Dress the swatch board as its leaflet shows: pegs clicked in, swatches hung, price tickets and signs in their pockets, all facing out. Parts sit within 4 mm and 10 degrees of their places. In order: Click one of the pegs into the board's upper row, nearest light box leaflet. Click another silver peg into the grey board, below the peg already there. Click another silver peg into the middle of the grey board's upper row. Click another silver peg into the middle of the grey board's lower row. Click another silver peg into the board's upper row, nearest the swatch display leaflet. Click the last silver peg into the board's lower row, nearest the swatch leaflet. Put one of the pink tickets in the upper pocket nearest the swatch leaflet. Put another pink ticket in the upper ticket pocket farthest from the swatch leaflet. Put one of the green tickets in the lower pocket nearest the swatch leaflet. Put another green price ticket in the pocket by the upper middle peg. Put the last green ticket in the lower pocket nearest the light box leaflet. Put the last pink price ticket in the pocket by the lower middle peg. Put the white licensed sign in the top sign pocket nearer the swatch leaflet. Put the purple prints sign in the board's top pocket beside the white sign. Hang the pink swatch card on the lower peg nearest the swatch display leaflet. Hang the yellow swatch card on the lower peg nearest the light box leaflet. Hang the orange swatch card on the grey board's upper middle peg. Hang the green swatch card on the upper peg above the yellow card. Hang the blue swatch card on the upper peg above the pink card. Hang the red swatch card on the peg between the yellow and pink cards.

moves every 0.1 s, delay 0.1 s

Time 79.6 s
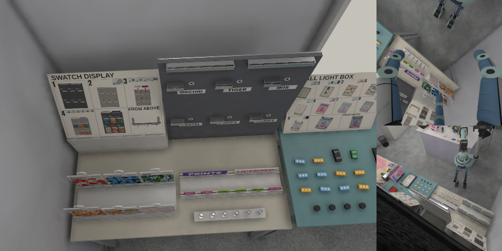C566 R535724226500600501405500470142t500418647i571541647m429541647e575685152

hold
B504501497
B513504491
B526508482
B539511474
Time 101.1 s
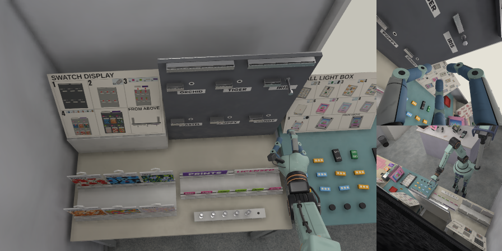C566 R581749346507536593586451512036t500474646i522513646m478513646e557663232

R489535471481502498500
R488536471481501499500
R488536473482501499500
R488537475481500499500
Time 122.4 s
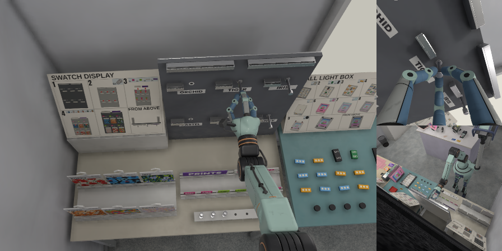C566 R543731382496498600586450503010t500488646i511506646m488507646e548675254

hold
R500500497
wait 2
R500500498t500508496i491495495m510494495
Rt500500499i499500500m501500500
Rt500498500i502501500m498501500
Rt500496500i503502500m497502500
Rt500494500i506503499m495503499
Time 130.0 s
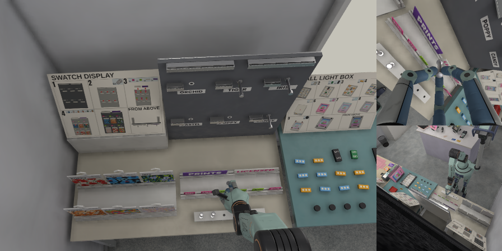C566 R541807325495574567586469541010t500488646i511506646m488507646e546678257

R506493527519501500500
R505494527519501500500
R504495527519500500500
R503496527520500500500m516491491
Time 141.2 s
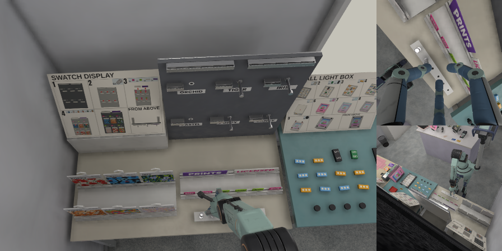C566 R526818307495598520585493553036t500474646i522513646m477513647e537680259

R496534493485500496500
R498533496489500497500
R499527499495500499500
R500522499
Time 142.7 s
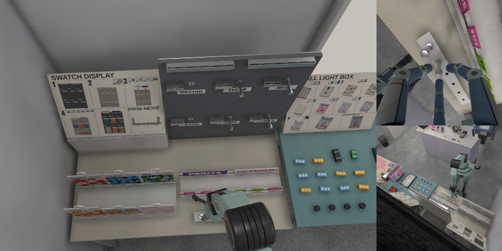C566 R525838304500600500584500554022t500482647i517510647m483510647e533695272

Rt500504498i495497497m506497497
Rt500512494i485491491m516491491
Rt500518490i477487485m523487484
Rt500521488i474486482m525485481
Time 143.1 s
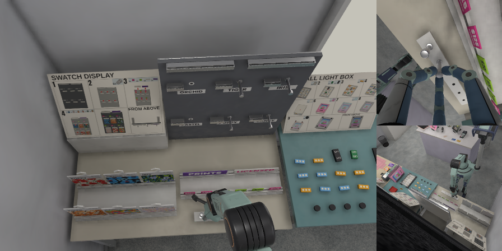C566 R525839304500600500584500554010t500487645i512506645m489507645e533696272

Rt500523486i471484478m529483477
hold
Ri472484479
R500499500t500522487i473485480m528484479
R500493500
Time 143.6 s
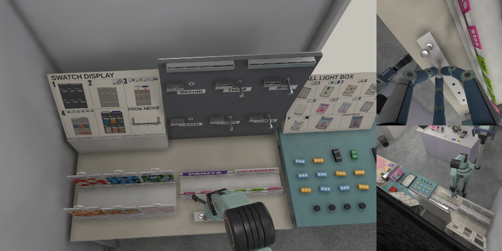C566 R525838304500600500584500554009t500488645i511506645m489506645e533695272

R500485500
R499475500502500501500t500520488i474485481m527484480
R499468501505500502500i475486482m526485481
R498460503509500503500t500519488m525485481
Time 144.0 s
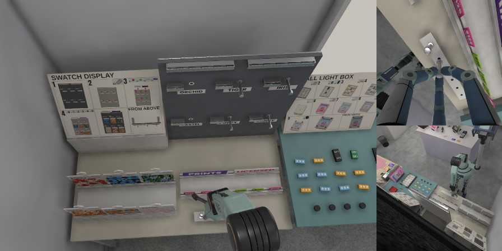C566 R524828304499600504584499554009t500488645i511506645m489507645e535687265

R497454505513500504500t500519489i476486483m525485482
R496454506515499505500i476487483m524485482
R495457507517499505500
R494460509518499504500
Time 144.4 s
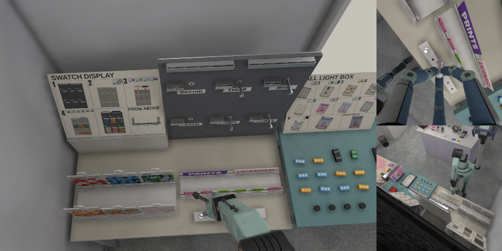C566 R522808307492596526584493554009t500488645i511506645m489506645e539672249

R493461510518499504500
R492461511518499504500t500518489i477487484m524486483
R492461512518499503500
R492463512517499502500
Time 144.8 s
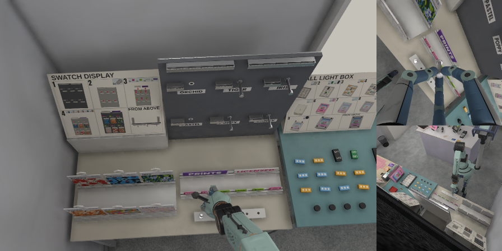C566 R519790313486585551584483552009t500488645i511506645m489506645e541664236

R491462514518499502500
R491462515518499502500
R491462516519499502500
R490463517519499502500
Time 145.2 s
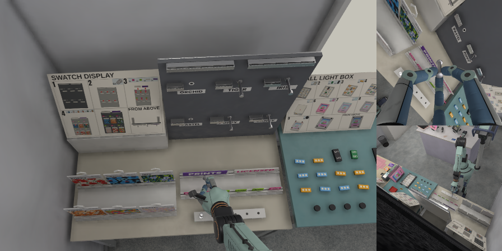C566 R515773320483567572584471547009t500488645i511506645m489506645e542660226

R490462518518500501500
R490461520519500501500
R490463521519501500500
R489464524519502500500
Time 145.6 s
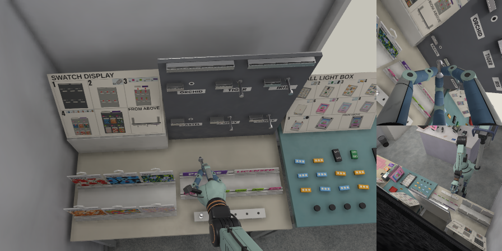C566 R511755329483545588584460537009t500488645i511506645m489506645e542659223

R488464527518502500500
R489466530518503500500
R490468532519504499500
R491473537517505499500
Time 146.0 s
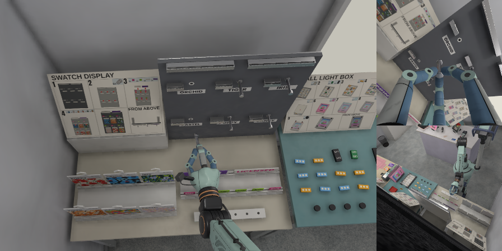C566 R506739342488519597585452520009t500488645i511506645m489506645e539662229

R491478542516506500500
R493486541512505501500
R495493538508504501500
R498497528505502500500
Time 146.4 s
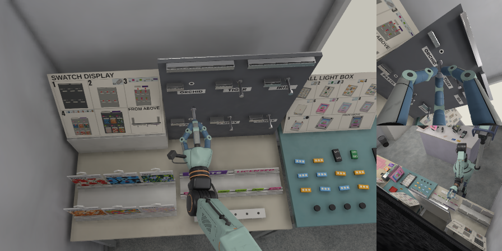C566 R503731360495502600586450505009t500488645i511506645m489506645e533669242

R499500519502500500500
R500501510
hold
hold
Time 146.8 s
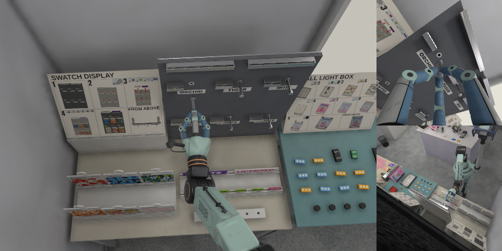C566 R503731365495500600586450504009t500488645i511506645m489506645e532671245

hold
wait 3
R499500507
R498500514500501500500
R498500519
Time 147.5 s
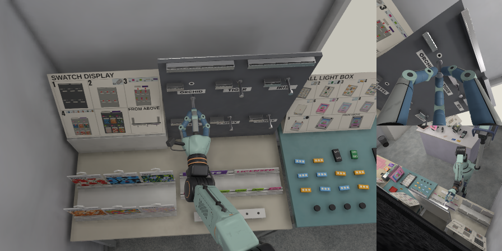C566 R503731368496500600587450503009t500488645i511506645m489506645e531672247

R498500521
R499500518
R499500512
R499499509
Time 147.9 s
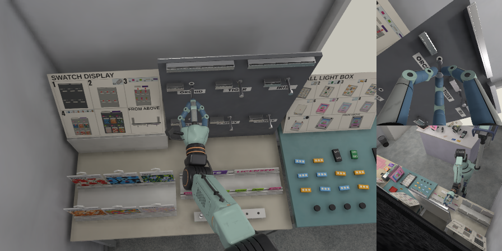C566 R502731376496500600586450503009t500488645i511506645m489506645e530675252

R500499508
R500500508
R500501508
R500500509
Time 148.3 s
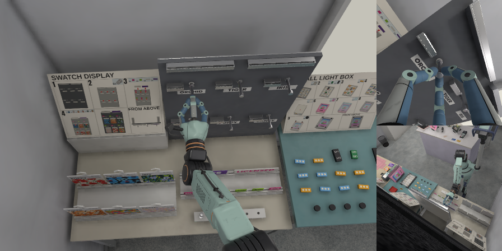C566 R502731378496500600586450503009t500488645i511506645m489506645e530677253

R500500510
R500500510
R500501511t500519489i476486483m525485482
R500501509
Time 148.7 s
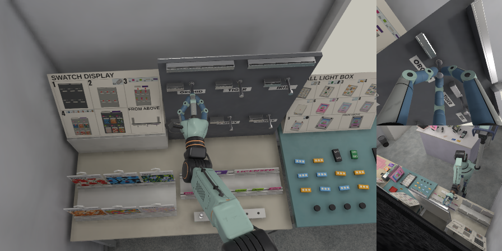C566 R502731380496500600586450503009t500488645i511506645m489507645e530678254

R500500507i475485482m526485481
R500500505
R500500502
R500500500
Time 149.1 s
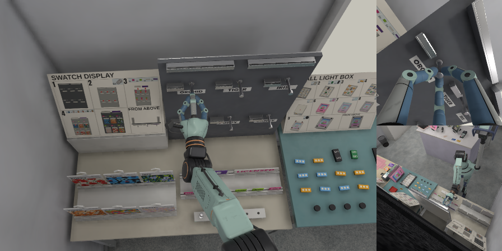C566 R502731380496500600586450503009t500488645i511506645m489506645e530678254

R500500498
hold
Ri476486482m525486481
hold
Rt500519489i477487483m524486483
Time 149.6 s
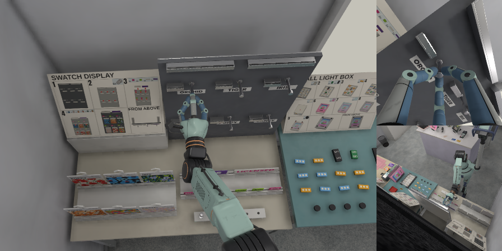C566 R502731380496500600586450503010t500488645i511506645m488507646e530677254

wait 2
R500500499t500510495i488493493m513493493
R500500500t500500499i500499500m501500500
Rt500498500i502501500m498501500
Rt500496500i503502500m497502500
Rt500496500i503502500m497502500
Rm497502500
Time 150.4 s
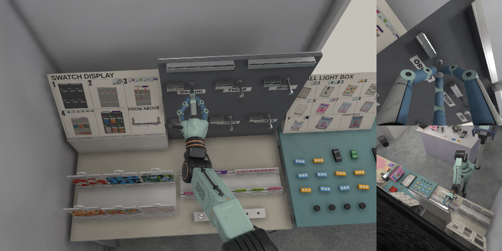C566 R502731380496500600586450503017t500484646i514508646m486508646e530677254

Rt500497500i502501500
Ri502501500m498501500
R500500499t500493501i506504501m494503501
R501500493t500493501i507504501m494503500
R501500485m495503500
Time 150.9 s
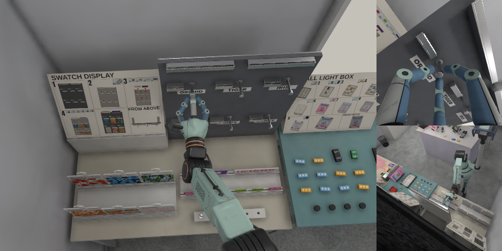C566 R502731378496500600586450503030t500477646i519511646m480511647e530677253

R502501474498499500500
R503504464495498499500t500499500
R503509457491496500500
R504516454487494501500
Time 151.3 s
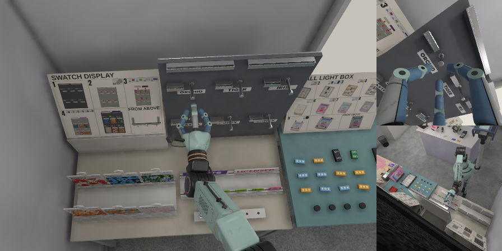C566 R503733364493507599586450510036t500474647i523513647m478513646e533670244

R505522457484494501500
R505526461483495502500
R504529465482495502500
R504532467482495501500
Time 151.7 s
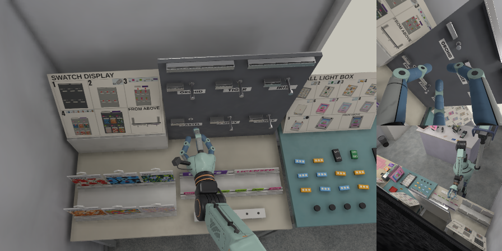C566 R505745346484530594586457528036t500474646i523513647m478513646e538663232

R505534468481496501500
R505535471481498501500
R504535474481498501500
R503536475482498500500
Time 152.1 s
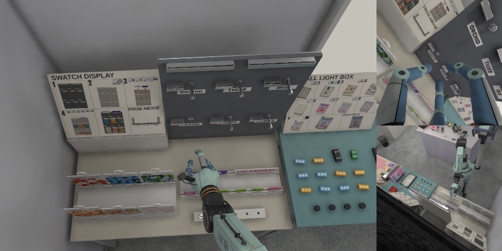C566 R506761333479554581585469543036t500474646i523513647m478513646e540662229

R504536476482499499500
R504537476481500499500
R504536478481500499500
R504537480482500498500
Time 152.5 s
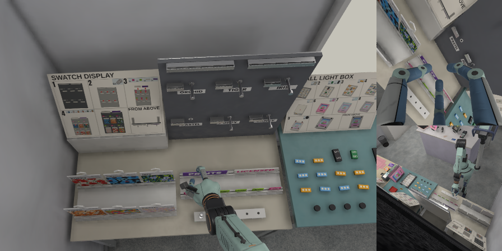C566 R508778322479575563584481550036t500474646i523513647m478513646e540663232

R504537481482500497500
R503536482482500497500
R502536483482501496500
R502538483482501496500
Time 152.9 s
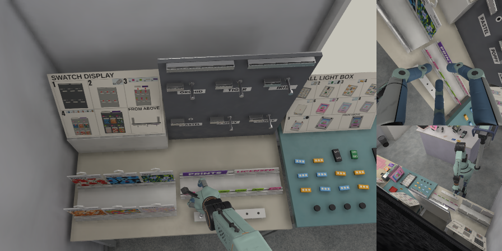C566 R510795313484590541584491554036t500474646i523513647m478513646e537667241

R502539485482501495500
R502540486483501494500
R502542488484501493500
R502544489484501493500
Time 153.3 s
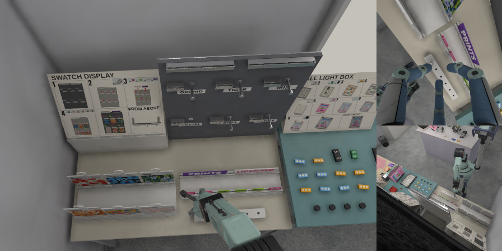C566 R511814306493598516584497554036t500474646i523513647m478513646e532677254

R502543492487500494500
R502541495490500495500
R501533498494500497500
R500526499497500499500
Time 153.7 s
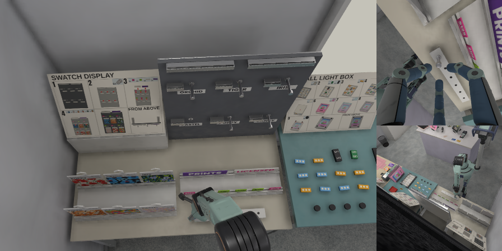C566 R512831303500600500584500554036t500474646i523513647m478513646e527691267

R500520500
R500515500
R500508500
hold
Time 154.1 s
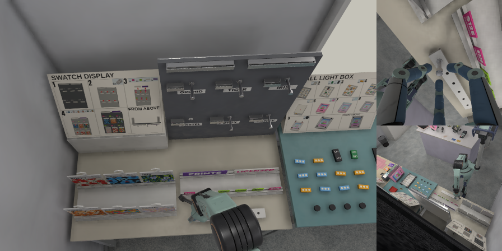C566 R512838303500600500584500554036t500474646i523513647m478513646e525696270

R500500500
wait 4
R500501500t500512500i489494500m510494500
hold
R500501501t500511500i489494500m510494500
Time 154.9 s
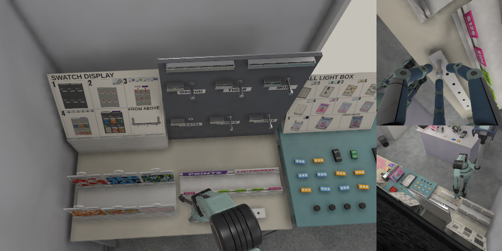C566 R512838303500600500584500554022t500482647i516510647m483510647e525696270

Rt500504498i494496497m506497497
Rt500512494i485491491m515491491
Rt500516491i480489486m520489487
Rt500518490i478488485m522487486
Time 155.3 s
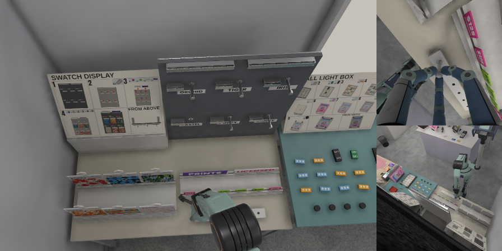C566 R512838303500600500584500554010t500487645i511506645m488507645e525697271

Rt500522487i473485479m527484480
hold
Ri474485480m526485480
R500499500t500520488i475486481m525485481
R500493500
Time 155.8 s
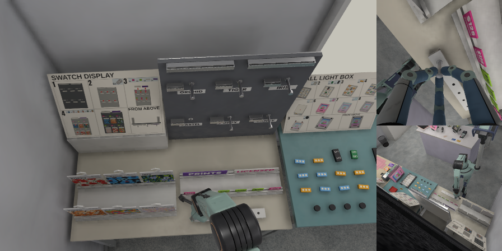C566 R512838303500600500584500554009t500488645i511506645m489507645e525696270

R500484500501500500500
R500475500503500502500i475486482m524485482
R500469501506500503500
R500469504511501505500
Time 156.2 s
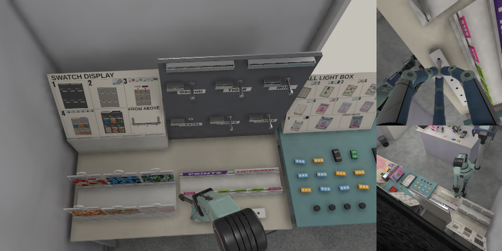C566 R512828304498600505584499554009t500488645i511506645m488507645e528688264

R499472507515501507500
R498475511517501507500t500519489i476487483
R497479513517501506500
R497481516518500506500
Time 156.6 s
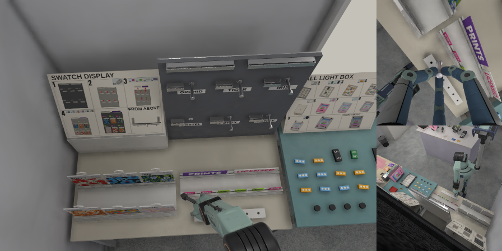C566 R511817309488595529585495552009t500488645i511506645m488507645e532679256

R497483518519500505500
R496485521519501504500
R495487523519501503500
R495490524519500502500
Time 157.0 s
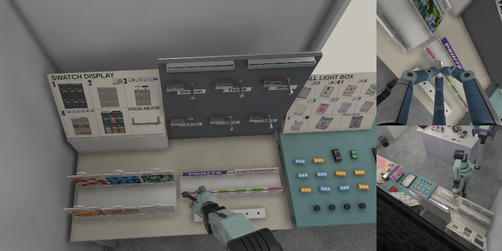C566 R509810318483582554586486549009t500488645i511506645m488506645e532677255

R495491525519500501500
R495492526519501501500
R495493526520501500500
R495494526520501499500
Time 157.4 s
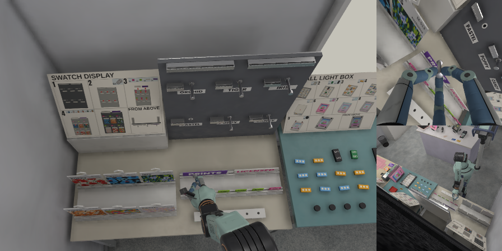C566 R507805330482563576587474542009t500488645i511506645m488506645e529683260

R495495526519502498500
R496497525519502498500
R496498525519502498500
R496498525520502497500
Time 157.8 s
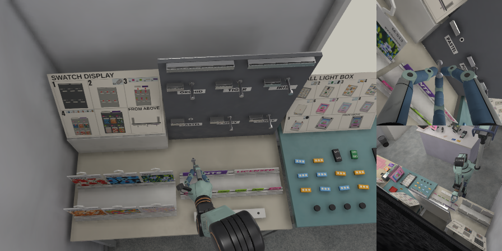C566 R505803342486540591587461531009t500488645i511506645m488506645e523693267

R496499524520503497500
R497500524519504498500
R497500525518504498500
R497500527516504499500i477487484m524486483
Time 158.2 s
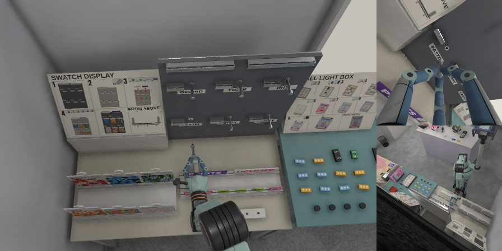C566 R504801353492513599586451513009t500488645i511506645m488506645e518708275

R498501528514503500500
R499501524508502500500
R499501519
R499500510
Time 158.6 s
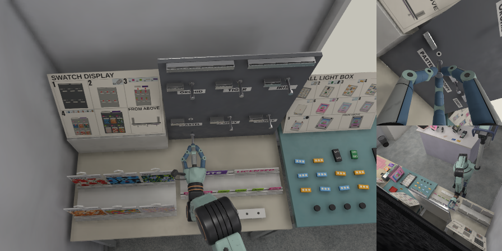C566 R503801364496500600586450504009t500488645i511506645m488506645e517718279

R500500503
hold
hold
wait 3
R498501507501499500500
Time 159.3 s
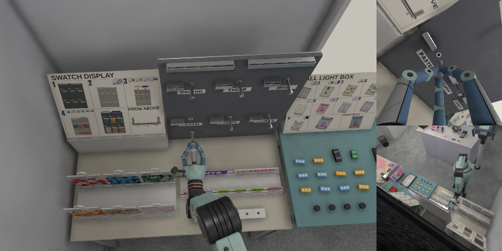C566 R503801365496501600586450504009t500488645i511506645m488506645e518718279

R497502514
R498502519500499500500
R499500520
R499499517
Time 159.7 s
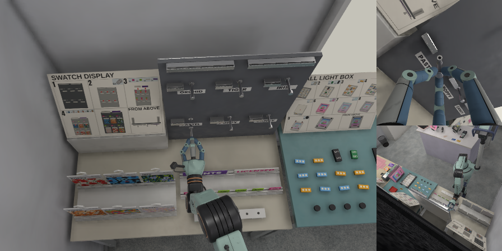C566 R502801372494500600586450505009t500488645i511506645m488506645e519721281

R499500513
R499500510
R500500508
R500500507
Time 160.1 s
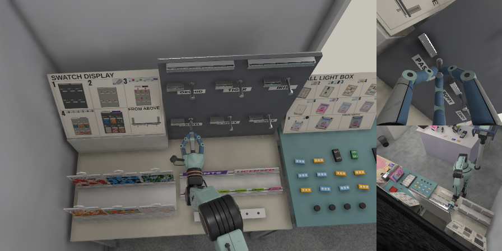C566 R502801377494500600586450505009t500488645i511506645m488506645e520722282

R499500508
R499499509
R500500510
R500499510
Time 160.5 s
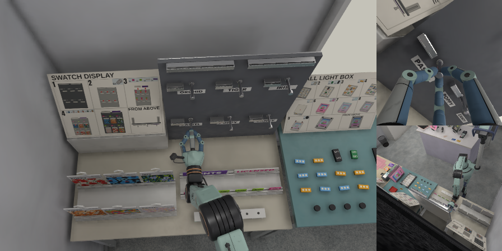C566 R502801379494500600586450505009t500488645i511506645m488506645e520724282

R499499510
hold
hold
R500500504
R500500501t500519488i477486484m525486482
